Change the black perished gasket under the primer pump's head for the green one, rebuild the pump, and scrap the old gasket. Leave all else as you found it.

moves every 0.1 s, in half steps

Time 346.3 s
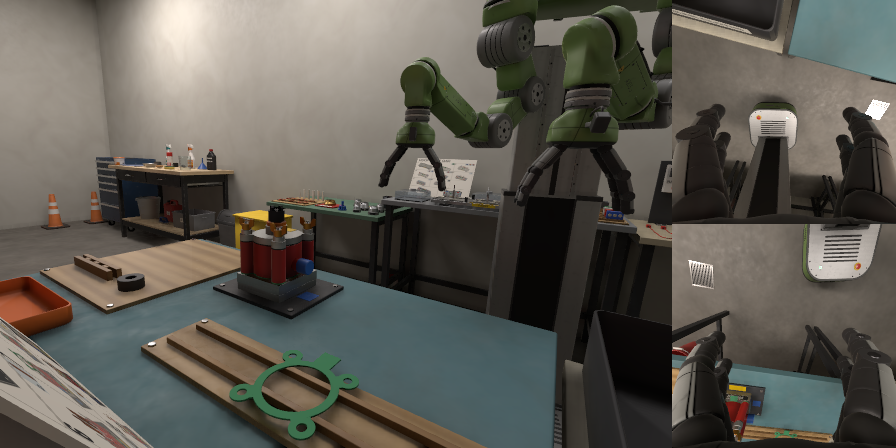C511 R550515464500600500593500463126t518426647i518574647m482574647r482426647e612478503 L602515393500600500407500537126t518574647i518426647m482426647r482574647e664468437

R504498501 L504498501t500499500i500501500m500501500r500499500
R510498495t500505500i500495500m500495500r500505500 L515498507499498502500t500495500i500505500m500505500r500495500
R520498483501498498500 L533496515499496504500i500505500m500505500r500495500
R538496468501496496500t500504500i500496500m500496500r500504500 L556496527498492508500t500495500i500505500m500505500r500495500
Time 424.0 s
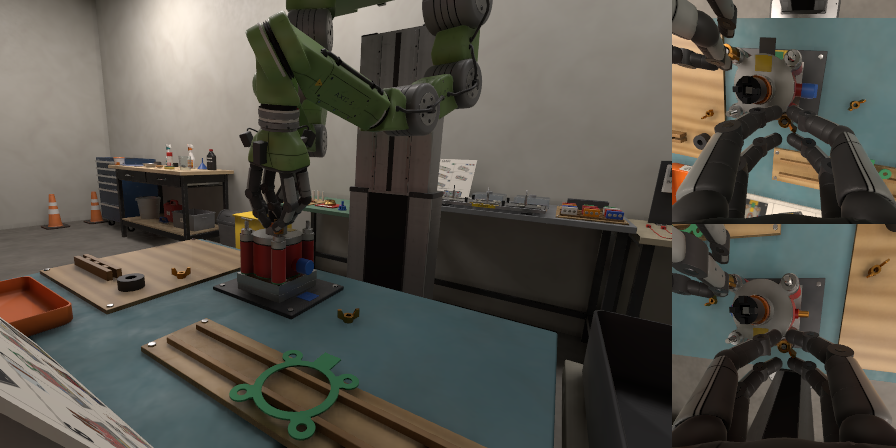C511 R472525419505597475419519555003t519490647i518510646m482511647r482490646e482489507 L478525389495597525581519444004t519510646i518490647m482491646r482512647e537477426

R499470508505608472500m500499500 L504470495494608530500r500499499
R503486505506618468500 L504488501494618532500e500468500
R503496503506618468500 L501496503494620532500
R502500501508618469500 L501500503494618532500r500499500
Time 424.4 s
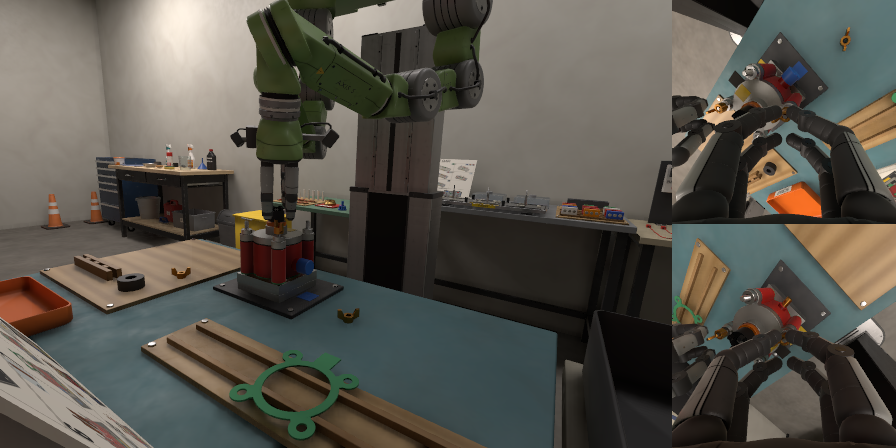C511 R472523420505596474493526596003t519490647i518510646m482511647r482490646e482491507 L478522389495596526506526404004t519510646i518490647m482491646r482510646e537470425

R500500500508618469500 L500500500492616531500
R500500500506618468500 L502500501492618531500
R502498501506618470500 L501498503494618530500
R501500503508618469500 L501498503494618532500
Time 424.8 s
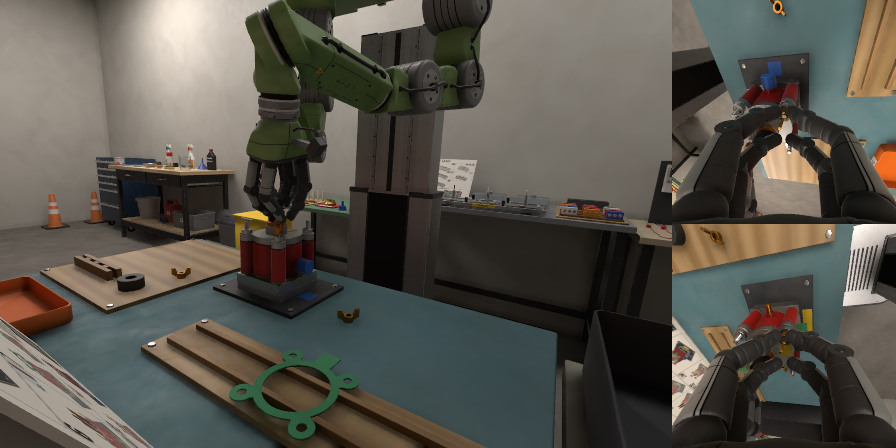C511 R472523420505597474573514567003t519490647i518510646m482511647r482490646e481493505 L478523389495597526426514434004t519510646i518490647m482491646r482510647e537467426

R501500503508618469500 L501498503494618532500
R501500503506618470500 L502498501494618532500
R502498501506618470500 L502498501494618532500e500474500
R502502501506618468500e500508494 L501502503494618532500e500486500
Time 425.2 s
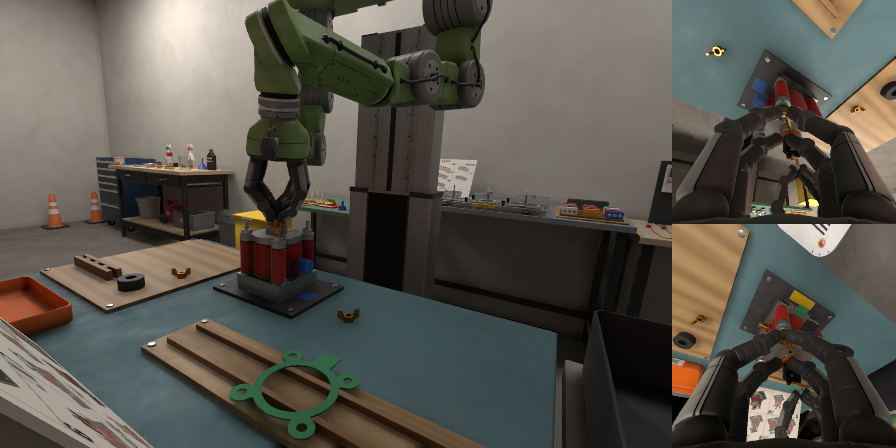C511 R472523420505597474599492488003t519490647i518510646m482510647r482490646e481496505 L478523389495597526401492513004t519510646i518490647m482491646r482510647e537462426

R501520496506618468500 L502520507494618532500
R502536492507610471500 L501536511493610529500
R504526493504570480500 L499528510496570520500
R503510499
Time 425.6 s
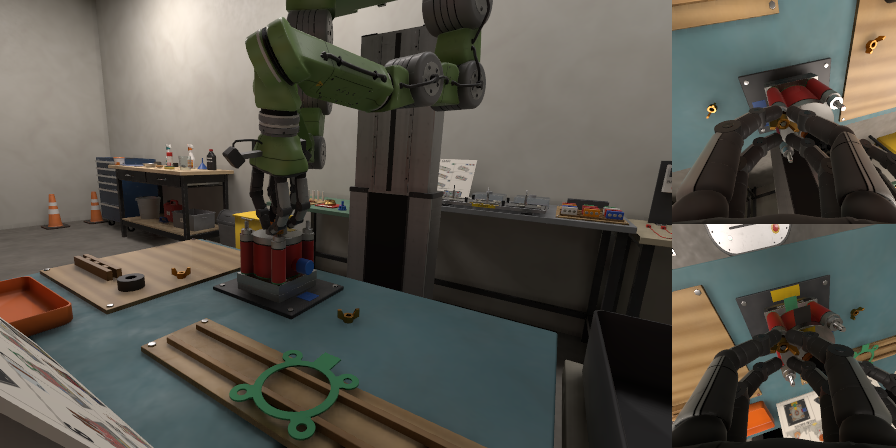C511 R472528418506597475570478432003t519490647i518510646m482510647r482490646e481498504 L478528390495597526431478569004t519510646i518490647m482491646r482510647e538463426

R501500503498504499500 L502498501499504502500
hold
R501498503500500500500 L501498503
hold
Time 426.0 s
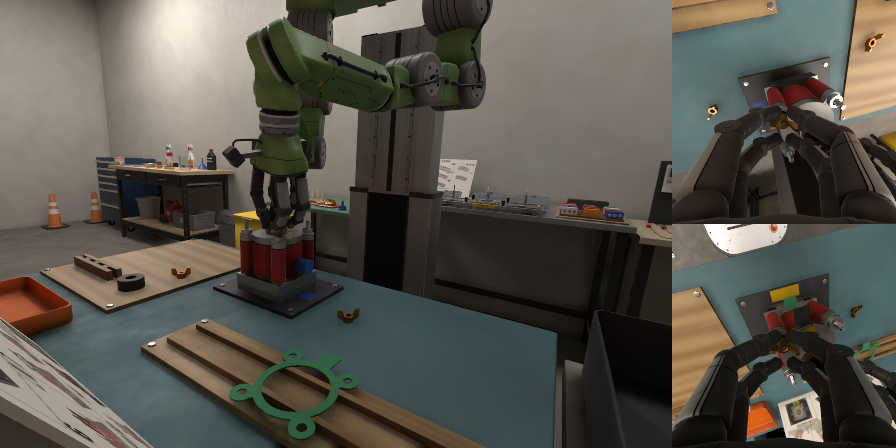C511 R472528419505597475570478432003t519490647i518510646m482510647r482490646e481498504 L478528390495597525431478569004t519510646i518490647m482491646r482510647e538463427

hold
R502500501498458512500 L502500501502458488500
R502500501494414523500 L502500501505414478500
R501500503493396527500 L501498503504396474500
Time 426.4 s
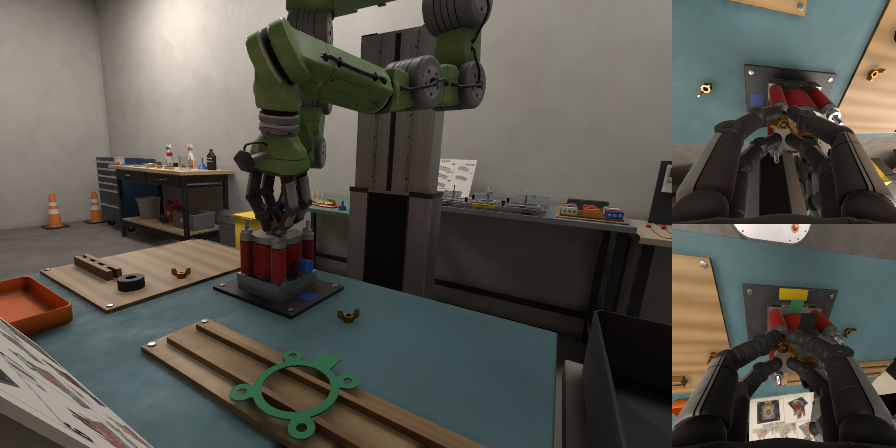C511 R472528419505597474592485464003t519490647i518510646m482510647r482490646e481498504 L478528390495597526408485536004t519510646i518490647m482491646r482509646e538464427

R501500503495396528500 L501498503505396472500
R501500503495396528500 L500500500505396472500
R501500503495396528500 L500500500505396472500r500501500
R501500503495394528500 L502500501505394472500
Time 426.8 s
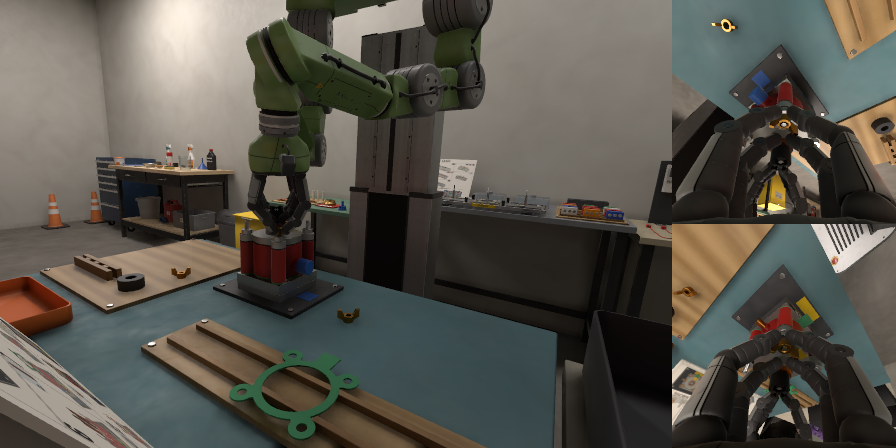C511 R472528419505597475592505538003t519490647i518510646m482510647r482490646e481496505 L478528390495597525408505462004t519510646i518490647m482491646r482509646e538468427

R502498501493394527500 L501498503507394473500
R502498501493394527500 L501498503507394473500
R501498503493394527500 L501498503505396472500
R501498503493396527500 L501498503505396472500
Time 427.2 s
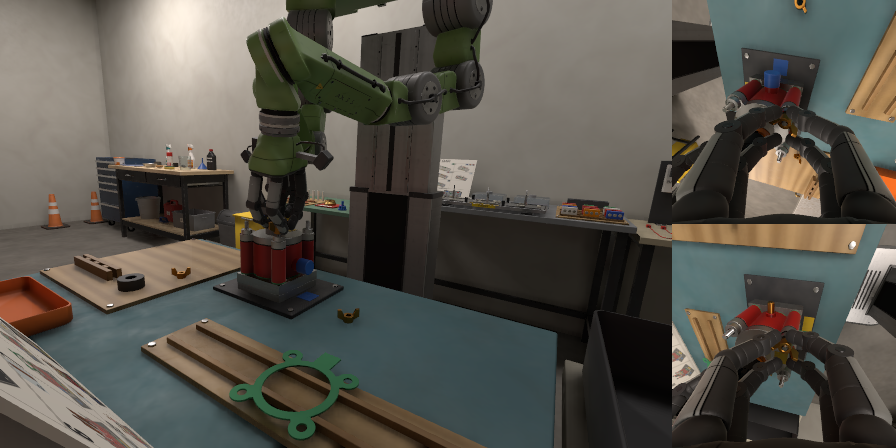C511 R472528419506597475537522590003t519490647i518510646m482510647r482490646e481495506 L478528390495597525462522410004t519510646i518490647m482491646r482510646e538471427

R500498500493396527500 L502500501505396472500
R500498500495396528500 L502500501505394472500
R501500503495396528500 L502500501505396472500
R501500503494410525500 L499498502506410477500
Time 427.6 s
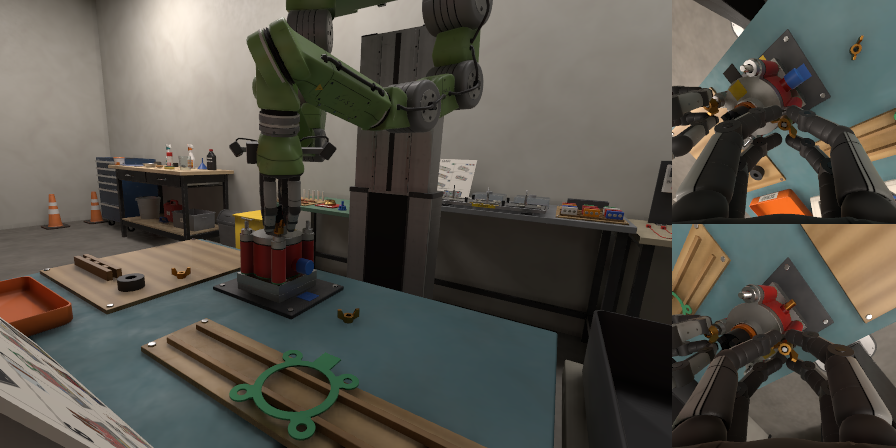C511 R472528419505597475461525589003t519490647i518510646m482510647r482490646e481493506 L478528390495597525538525411004t519510646i518490647m482491646r482510646e538475426

R501500503494424519500 L501498503504426480500
R502498501498444514500 L501498503502444486500
R501494503498470508500t500497500i500503501m500503500r500497501 L502496501502470492500t500503500i500497500m500496500r500503500
R500476506500526494500t500496500i500504501m500504500r500496501 L502478494499526508500t500504500i500496500m500495500r500504500e497476495
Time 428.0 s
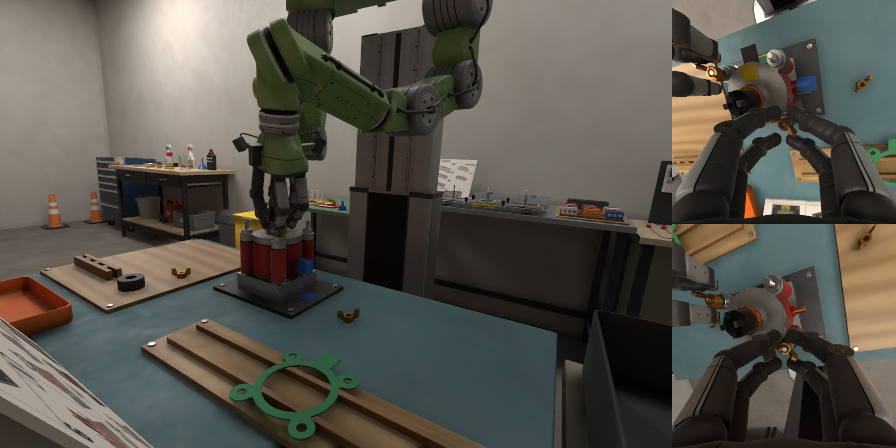C511 R472527419505597475434523572006t519489647i518511647m482511647r482489647e482492506 L478527390495597526565523428007t519511646i518489647m482489646r482511646e537477426

R499462510504582480500i500504500r500496500 L502460492495582522500
R499468508507610473500r500498500 L504468495493610529500
R503488505506614470500i500501500 L504488499494614530500
R501498503506614468500 L502498501494614530500
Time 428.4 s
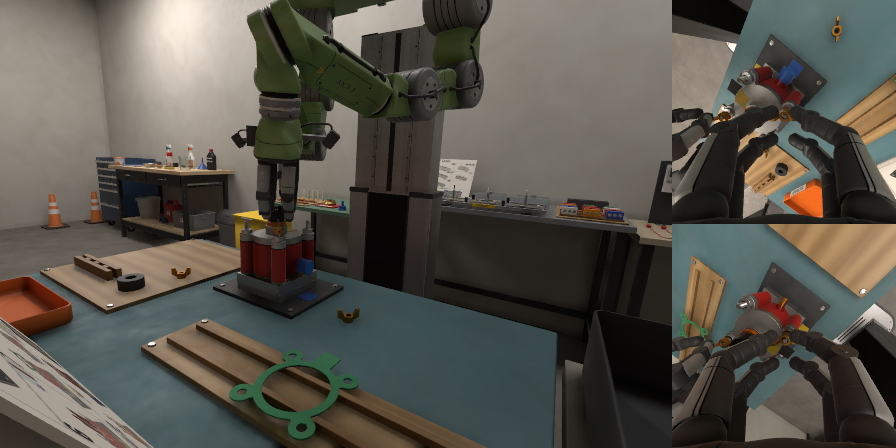C511 R472522420505597474508525596012t519486647i518514647m482514647r482486647e481492506 L479522389495597526491525404011t519514646i518486647m482486646r482514646e537470425

R502500501507614471500 L499498502493616529500
R503500499513616473500 L501498504487616527500
R503498497518616477500 L500498506482616523500
R501496496520616479500 L501498509480616521500
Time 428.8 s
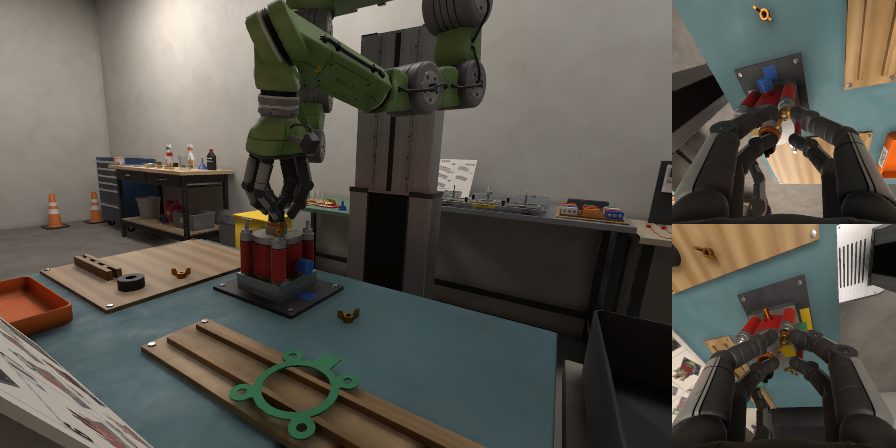C511 R472522420504598481581508558012t519486647i518514647m482514647r482486647e481493502 L478522389497598519418508443012t519514646i518486647m482486646r482514646e538467427

R503498497518608483500 L502498507482608517500
R503500499514570490500 L501498504488570511500
R502498501505526497500
R500498500500504500500
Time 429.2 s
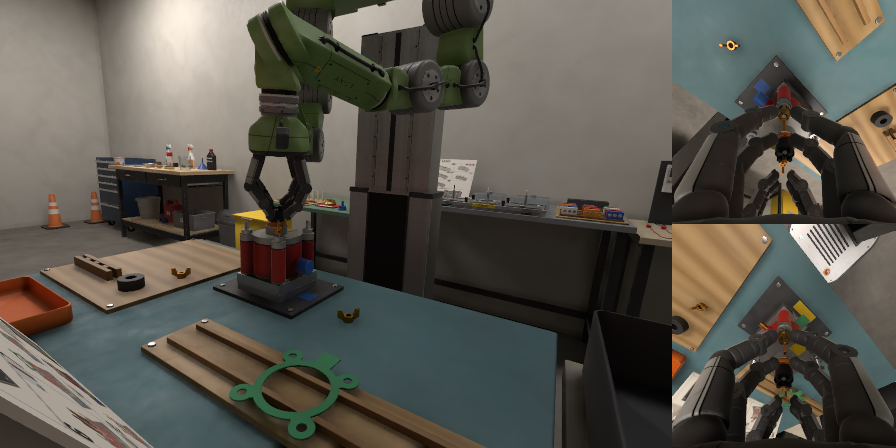C511 R472522419503599486598500520012t519486647i518514647m482514647r482486647e480493497 L478522389497599514402500481012t519514646i518486647m482486646r482514646e539465430

L501500503500500500500
Le500492500
hold
hold
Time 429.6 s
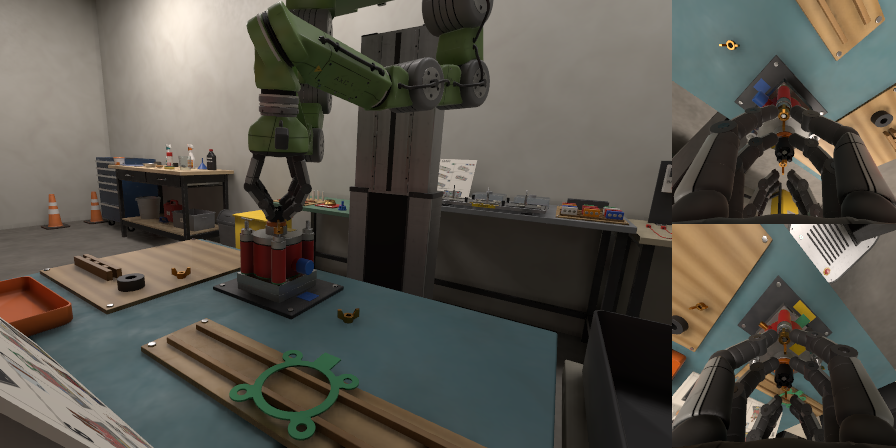C511 R472522419503599486598500520012t519486647i518514647m482514647r482486647e480493497 L478522389497599514402500481012t519514646i518486647m482486646r482514646e539464430

R502510501 L501510503
R503520499 L501520504
R503524499 L501524504
R503520499 L501520504
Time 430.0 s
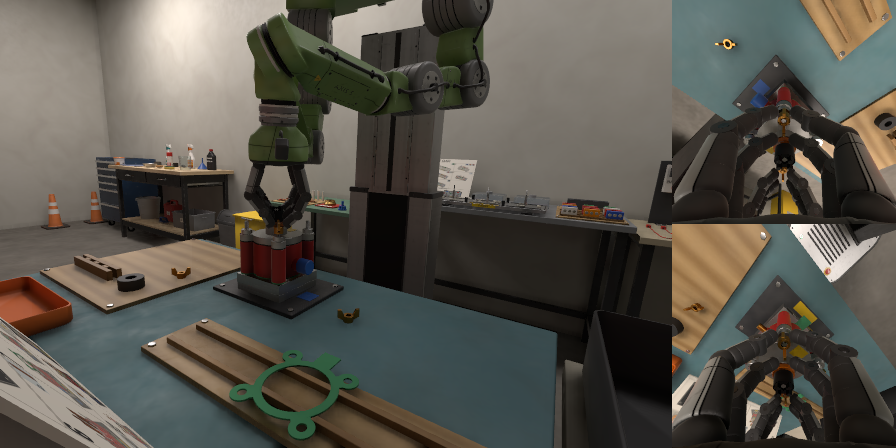C511 R472526419503599486598500520012t519486647i518514647m482514647r482486647e480494497 L478526390497599514402500481012t519514646i518486647m482486646r482514646e539466430

R502512501 L501514504
hold
R501500503
Rt500503500i500497500m500496500r500503500 Lt500498500i500503500m500502500r500498500
Rt500505500i500495500m500494500r500505500 Lt500495500i500505500m500504500r500496500
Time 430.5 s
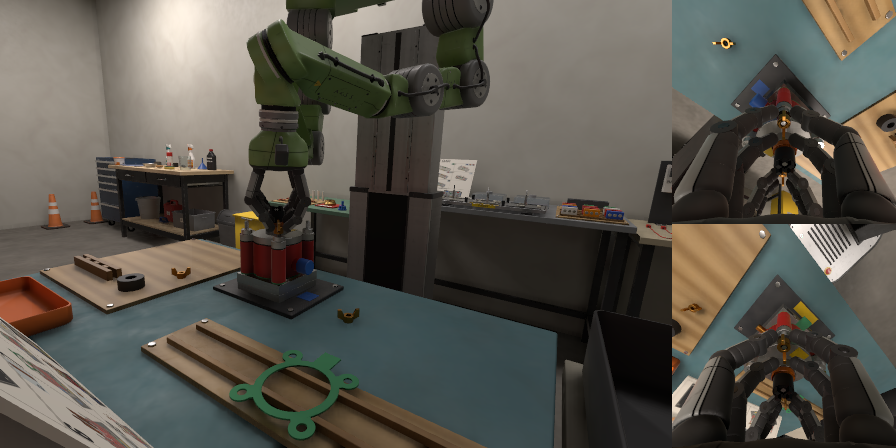C511 R472527419503599486598500520011t519487647i518514647m482513647r482487647e480495498 L478527390497599514402500481011t519513646i518486647m482486646r482513646e539467431

Rt500505500i500495500r500506500 Li500505500m500504500r500496500
Rt500505500i500494500m500494500r500506500 Lt500495500i500505500m500504500r500496500
Rt500505500i500494500m500495500r500506500 Lt500496500i500505500m500504500r500495500
Rt500503499i500495498m500494498r500505498 Lt499500500i500501500m500504500
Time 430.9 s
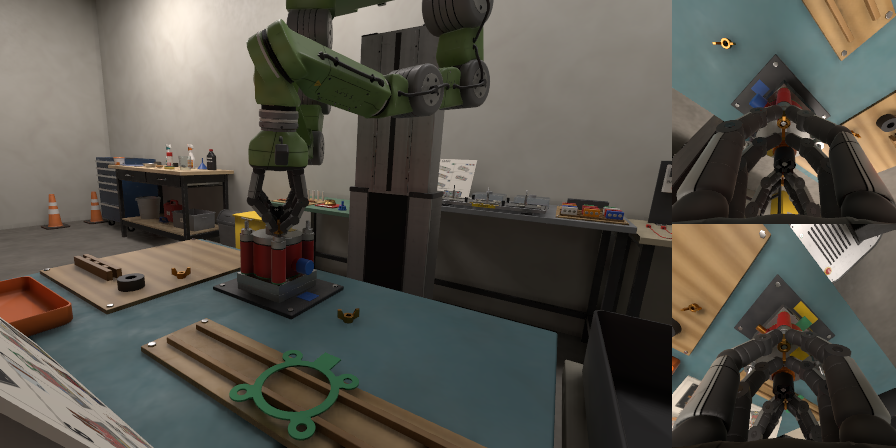C511 R472527418503599486598500520001t519492647i518509648m482508648r482491648e480495498 L478527390497599514402500481001t519508647i518491647m482490647r482509647e539467431

Rt500509495i500486492m500485492r500514492 Lt500499500i500502499m500501500r500499500
Rt500515491i500478487m500477486r500523487 Lt500493497i500511495m500509496r500491496
Rt500517490i500476486m500476485r500525485 Lt500486493i500520490m500518491r500483491
Rt500516491i500477487m500477486r500524486 Lt500482491i500525486m500524487r500476487
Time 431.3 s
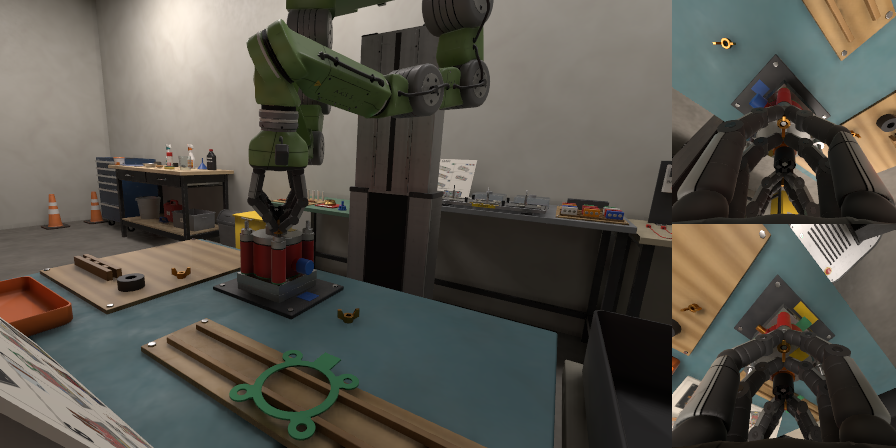C511 R472527419503599486598500520000t519493646i518507646m482506646r482492646e480495498 L478528390497599514402500481000t519507646i518492647m482492646r482507646e539467431

Rm500477487 Lt500483491r500477487
R501494503t500513494i500480490m500480490r500520490 L501494503m500522488
R501490503t500510495i500484492m500483492r500517492 L501488503
R501484503 L501484503
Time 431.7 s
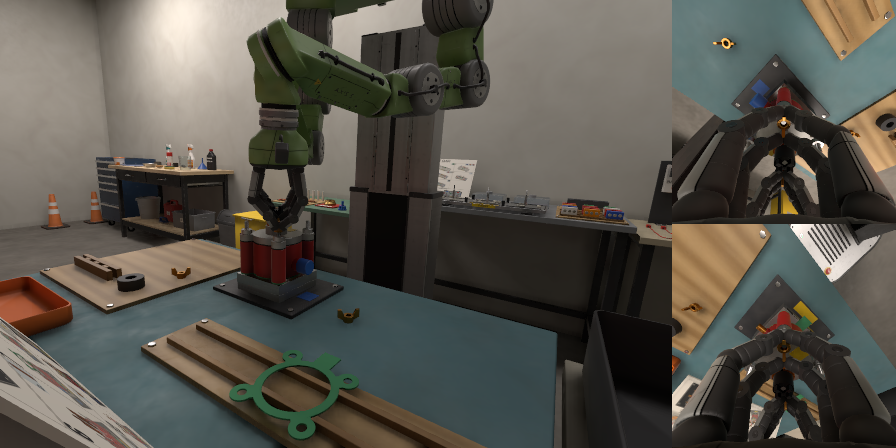C511 R472527419503599486598500520000t519493646i518507646m482507646r482492646e480495498 L478527390497599514402500481000t519507646i518493646m482492646r482507646e539467431

R502480501 L502480501
R502478501 L502478501
R500480500 L501480503
R501486503 L501486503
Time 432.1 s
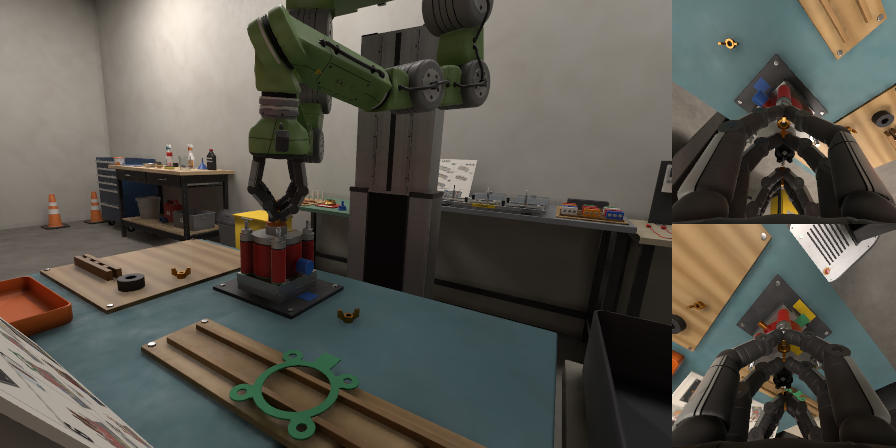C511 R472523418503599486598500520000t519493646i518507646m482507647r482492646e480493496 L478522390497599514402500481000t519507646i518493646m482492646r482507646e539465431

R501494503
hold
hold
R479500506 L514500483
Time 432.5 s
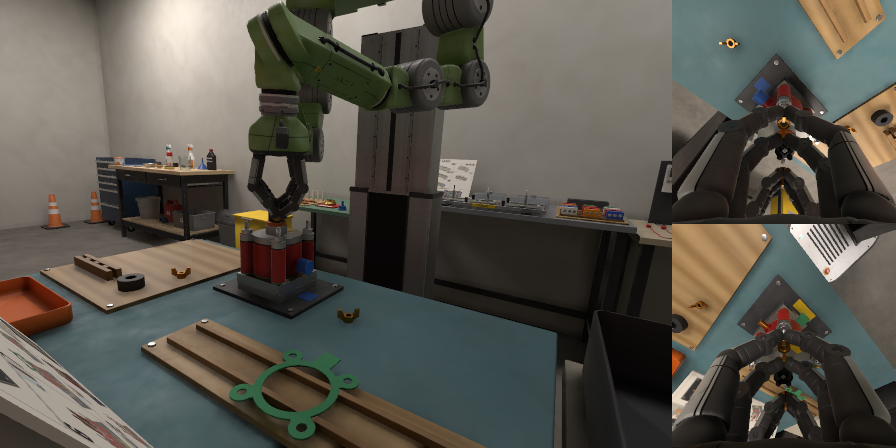C511 R472522419503599486598500520000t519493646i518507646m482507647r482492646e480493496 L478522390497599514402500481000t519507646i518493646m482492646r482507646e539465430

R453504510 L531504464
R427508516 L548508442
R410512519 L559514431
R405528519 L559534429
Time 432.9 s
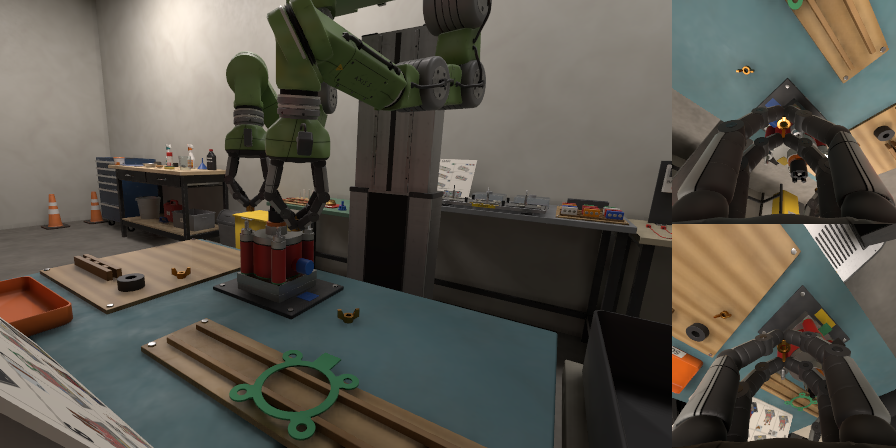C511 R456524422504599486598499520000t519493646i518507646m482507647r482492646e479493497 L488525377497599514402500481000t519507646i518493646m482492646r482507646e541464427

R412548517t499513494i500482491m500481490r500519490 L555556434
R425570516t499514493i500480489m500478488r500522488 L543576447
R439584514t499516491i500477487m500476486r500524486 L532588460
R450584511t500516492r500524487 L525588470
